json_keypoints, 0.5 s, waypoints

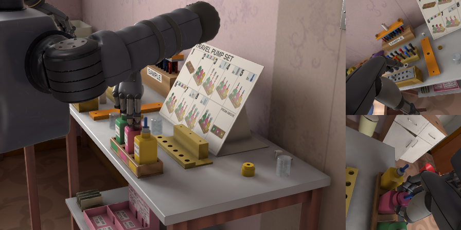R 375 -17 937, -1 1 -100, -68 -73 0, 27, tips 16 26 124, 23 69 125, 5 67 125, -10 42 56, -22 42 51. L 397 395 1080, 0 0 -100, -100 0 0, 96, tips 15 12 123, 21 -106 124, 4 -106 125, -13 -107 122, -28 -104 102. Base. Camera -428 -1013 1413, 65 68 -34, 73 -68 1
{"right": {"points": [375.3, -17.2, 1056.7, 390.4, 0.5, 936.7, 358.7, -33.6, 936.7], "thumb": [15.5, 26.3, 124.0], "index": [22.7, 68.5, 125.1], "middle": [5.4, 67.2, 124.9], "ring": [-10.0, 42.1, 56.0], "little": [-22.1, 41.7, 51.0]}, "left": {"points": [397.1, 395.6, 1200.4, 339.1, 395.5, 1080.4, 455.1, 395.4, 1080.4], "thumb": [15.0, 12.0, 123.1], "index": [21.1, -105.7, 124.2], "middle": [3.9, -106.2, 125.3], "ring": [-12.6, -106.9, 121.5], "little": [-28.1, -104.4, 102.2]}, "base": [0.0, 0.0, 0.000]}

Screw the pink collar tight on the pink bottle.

{"right": {"points": [375.2, -17.7, 1057.2, 386.9, -7.1, 937.2, 362.3, -27.0, 937.2], "thumb": [20.7, 68.6, 103.7], "index": [20.4, 46.2, 117.0], "middle": [5.0, 45.7, 114.9], "ring": [-10.8, 42.8, 55.3], "little": [-21.4, 40.8, 51.7]}, "left": {"points": [397.7, 395.2, 1200.3, 339.6, 395.2, 1080.3, 455.6, 395.2, 1080.2]}, "base": [-0.2, 0.0, 0.000]}
